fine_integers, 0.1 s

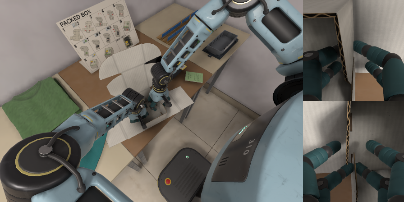R 434 -69 43, 2 5 -100, 29 96 5, 34, tips 19 -25 131, 19 25 131, -19 7 128, -19 -6 128. L 463 43 27, 13 -9 -99, 33 94 -5, 0, tips 18 5 129, 19 -7 126, -19 -26 129, -19 27 129. Base. Camera 209 185 654, 37 -35 -86, -72 -70 -2
43392,-6925,4329,4590,30972,838,3382,1852,-2491,13077,1857,2510,13121,-1857,740,12794,-1857,-607,12788,46283,4286,2718,5041,29565,-1051,0,1799,500,12855,1857,-739,12579,-1857,-2630,12866,-1857,2696,12924,0,0,0

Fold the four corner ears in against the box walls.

43302,-7036,4076,4322,31027,837,3409,1867,-2516,13056,1857,2542,13127,-1857,-216,12348,-1857,350,12347,46145,4309,2560,4803,29806,-1059,0,1758,-812,12118,1857,880,11683,-1857,-2692,12877,-1857,2754,12935,0,1,2
